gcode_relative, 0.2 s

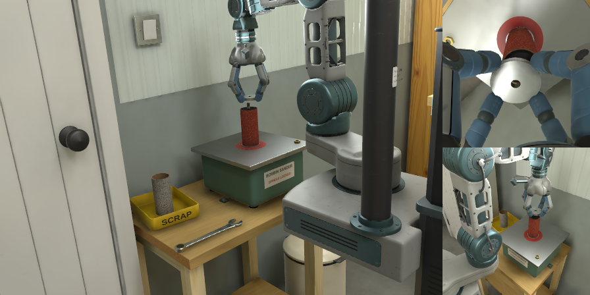R 512 -70 309, -1 0 -100, 100 0 -1, 51, tips 0 -35 157, 34 0 157, 0 35 157, -36 0 157. Camera -452 820 566, 75 -59 -30, -64 -77 -8

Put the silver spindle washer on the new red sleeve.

G91 G1 X2.9 Y2.9 Z-2.7 A0.0 B0.0 C0.0 S36.2
